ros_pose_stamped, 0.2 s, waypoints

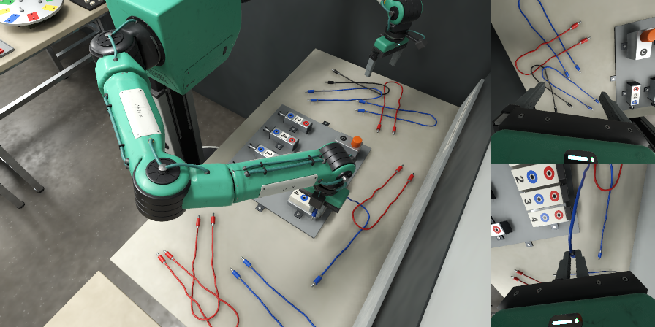R 641 -167 161, 1 -6 -100, 100 1 1, 11. L 556 431 210, -1 0 -100, -39 -92 1, 110. Base. Camera 725 -598 956, -34 46 -82, 81 59 -1
right_pose: {position: {x: 0.6410, y: -0.1675, z: 0.1607}, orientation: {x: 0.703, y: 0.711, z: -0.016, w: 0.024}}
right_gripper: {position: 0.0107}
left_pose: {position: {x: 0.5557, y: 0.4312, z: 0.2102}, orientation: {x: 0.980, y: -0.197, z: -0.002, w: 0.003}}
left_gripper: {position: 0.1100}
base: {forward: 0.0000, left: 0.0000, turn_left: 0.000}

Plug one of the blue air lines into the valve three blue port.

right_pose: {position: {x: 0.6017, y: -0.0971, z: 0.1607}, orientation: {x: 0.691, y: 0.693, z: 0.145, w: -0.143}}
right_gripper: {position: 0.0000}
left_pose: {position: {x: 0.5557, y: 0.4313, z: 0.2100}, orientation: {x: 0.981, y: -0.195, z: -0.002, w: 0.002}}
base: {forward: 0.0005, left: 0.0004, turn_left: 0.000}
